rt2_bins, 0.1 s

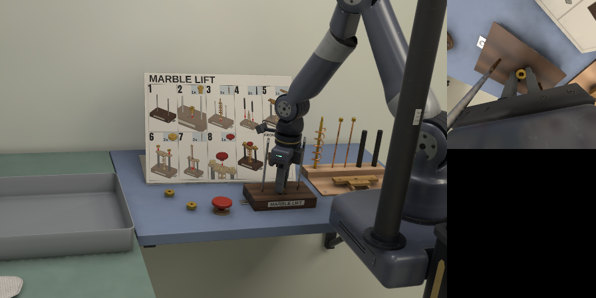R 347 218 44, 0 1 -100, 77 -64 0, 20. Base. Camera -1136 889 805, 87 -30 -38, -29 -95 9

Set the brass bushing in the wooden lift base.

0 128 128 128 128 128 128 255 128 128 128
